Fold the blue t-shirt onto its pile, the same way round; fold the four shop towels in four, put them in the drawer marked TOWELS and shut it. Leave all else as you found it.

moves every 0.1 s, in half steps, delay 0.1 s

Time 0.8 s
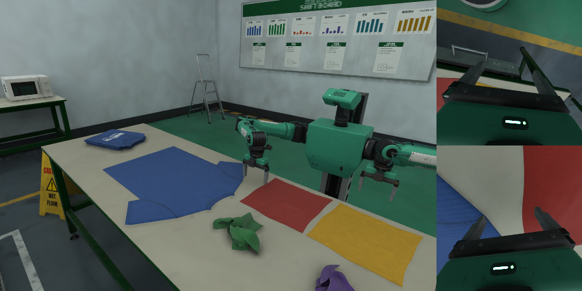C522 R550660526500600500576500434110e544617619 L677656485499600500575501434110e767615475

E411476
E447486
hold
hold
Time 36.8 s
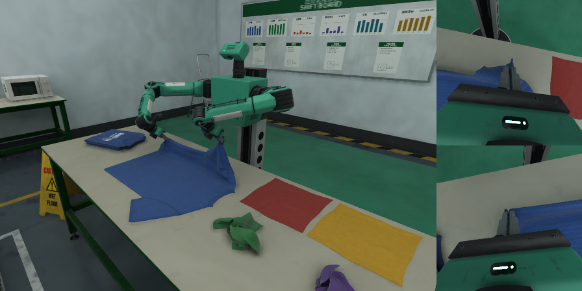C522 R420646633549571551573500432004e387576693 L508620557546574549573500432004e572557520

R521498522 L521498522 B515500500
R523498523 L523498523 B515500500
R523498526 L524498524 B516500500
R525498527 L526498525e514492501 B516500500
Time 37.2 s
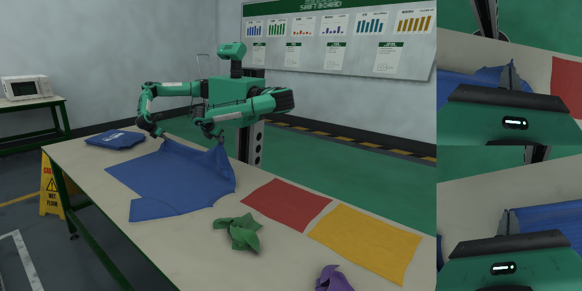C522 R420646633549571551573500431004e382576692 L508620557546574549573500432004e571558515

R524498524 L524500524e514494501 B517500500
R525498527 L526498525 B517500500
R526498525 L526498525 B517500500
R526498525e499496514 L526498525 B517500500
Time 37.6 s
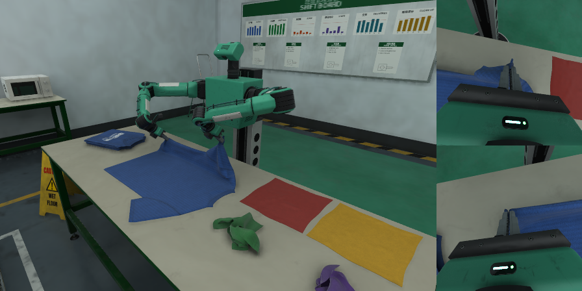C522 R420646633549571551573500432004e377576692 L508621557546574549573500432004e570557510

R525498527e497496513 L528498527 B518500500
R525498527e499498514 L526500525 B518500500
R526500525e499502514 L525500527 B517500500
R526498525e499502514 L525498527 B517500500
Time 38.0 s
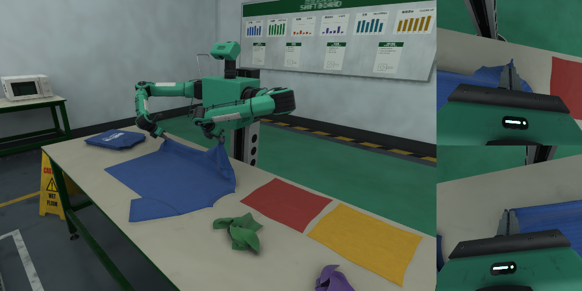C522 R420646633549571551573500432004e372575690 L508621557546574549573500432004e569557505

R525498527e499502514 L528498527 B517500500
R523498526e499502514 L524498524 B517500500
R524498524e499502514 L524498524 B517500500
R524498524e500502513 L524498524 B516500499
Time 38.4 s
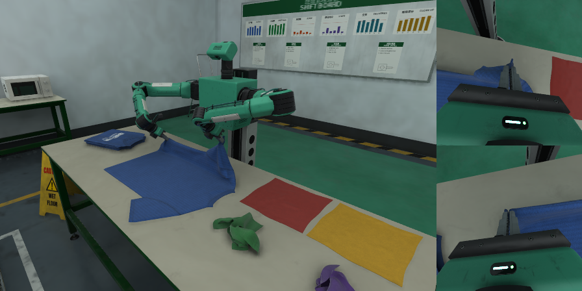C522 R420646633549571551573500431004e367576688 L508621557546574549573500432004e567557500

R523498523e499502512 L523498523 B515500499
R523498523e499502512 L523498523 B515500500
R521498522e499502512 L523498523 B515500501
R520498520e504500508 L520500520 B514500500
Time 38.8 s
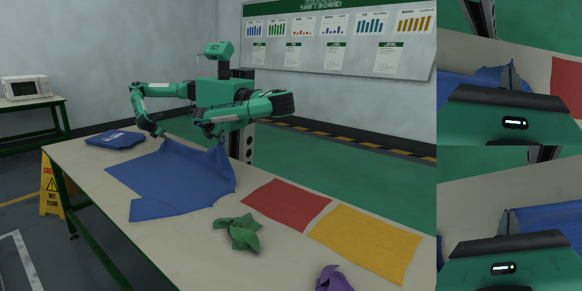C522 R420646633549571551573500431004e362576687 L508620557546574549573500432004e566557496

R520498520 L518498519 B513500500
R518498519 L519498518 B512500500
R516500518 L519498518 B511500500
R516500518 L516498515 B511500500
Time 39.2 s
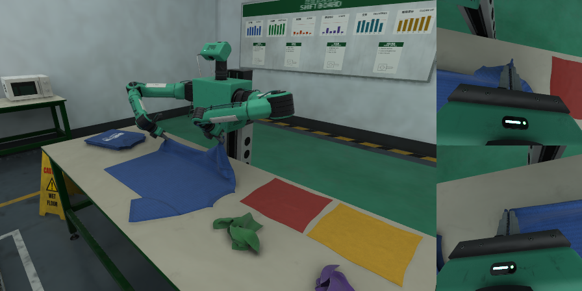C522 R420646633549571551573500431004e359576686 L508621557546574549573500431004e565558492

R516498515 L513498515 B510500500
R513498513 L512500514 B509500500
R511498511 L513500513 B507500500
R511498511 L513498510 B506500500
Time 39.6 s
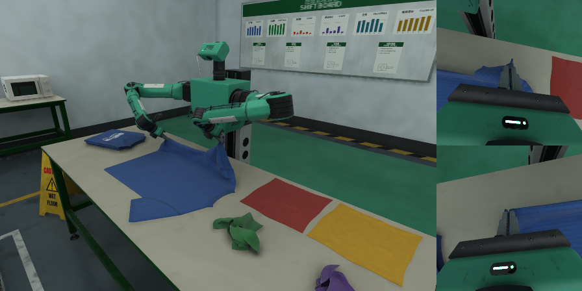C522 R420646633549571551573500431004e356576685 L508621557546574549573500432004e563558490

R510498510 L510498510 B505500500
R507500508 L507498508 B505500500
R504500505 L506498505498500499500 B504500500
R503498502
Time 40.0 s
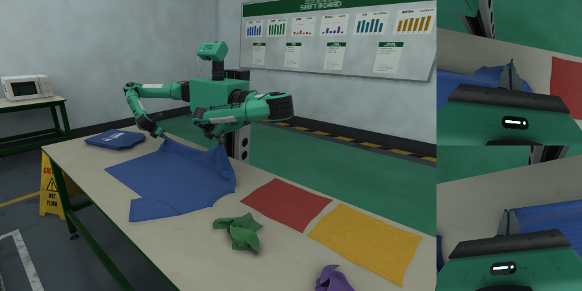C522 R420646633549571551573500431004e355577684 L508620557546574549573500432004e562558488

R503498502 L503500502
hold
hold
hold
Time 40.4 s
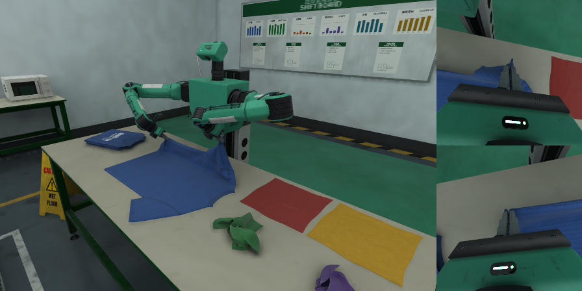C522 R420646633549571551573500431004e355577684 L508621557546574549573500432004e562558488

hold
hold
hold
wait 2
R497498498501500498500 L495498494501500498500
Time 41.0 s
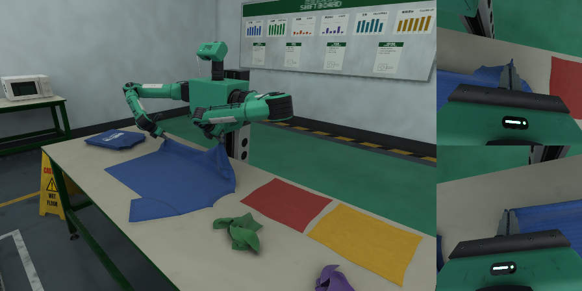C522 R420646633549571551573500431004e355577684 L508621557546574549573500432004e562558488

R493500492505500496500 L488500483505500496500
R490502487508500493500 L481502472509500492500
R488502486509500492500 L475506468510500490500
R488504486509500492500 L473512466510500490500
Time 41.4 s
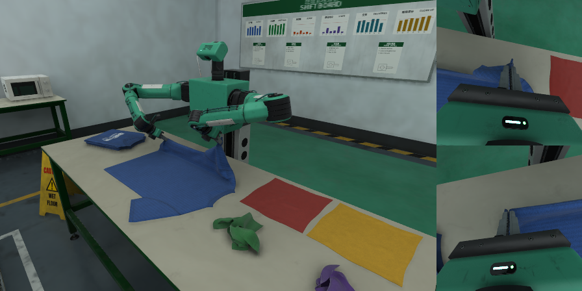C522 R418646630552565555573500431004e355578681 L503622550550568554573500432004e559560488

R491506488508500493500 L475516470509500492500
R492508491506500495500 L477524474508500493500
R492508491505500496500 L478532476506500495500
R491510493505500496500 L478538476505500494500e464516495
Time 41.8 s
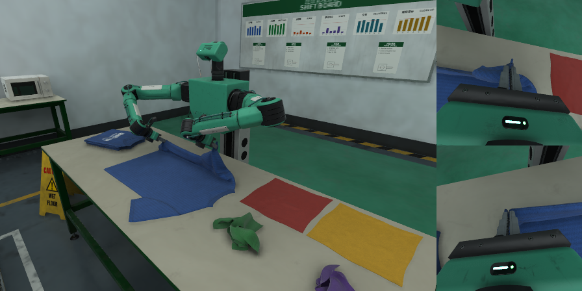C522 R416648628555561558573500431004e354580676 L499626545553562557573500432004e553564486

R491512493505500494500 L478540476506500492500e461518495
R493514492505500494500 L477540477508500493500e457522497
R493512492505500496500 L479538478506500495500
R493510492505500496500 L480536477506500495500
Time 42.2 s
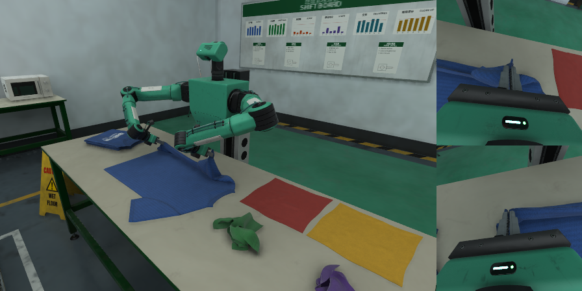C522 R414651626557556560573500431004e354582673 L494635539557556561573500432004e545568485

R492510491505500494500 L480536477504500495500
R492510491505500494500 L478536476504500495500
R492510491505500496500 L478536476504500495500
R493510492505500496500 L478536476506500495500
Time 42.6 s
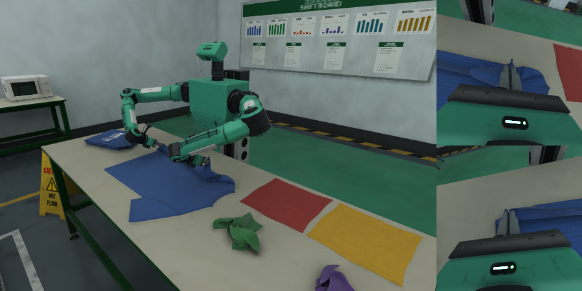C522 R411654623559551563573500432004e355585670 L489644533559551563573500432004e538574485

R493510492506500495500 L478536476506500495500
R490510490504500495500 L478534476504500495500
R490510490504500495500 L478534476502502497500
R490510490504500495500 L477532474504502498500e457522507
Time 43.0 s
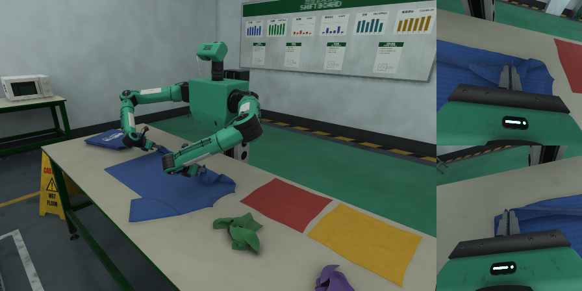C522 R409656621561546565573500431004e355587666 L484652527561546565573500431004e531580486

R489512489505500496500 L475530473504500498500
R487512487 L477528474502500497500
R490510490501500498500 L482526478502500497500
R493506492501500498500 L485518483
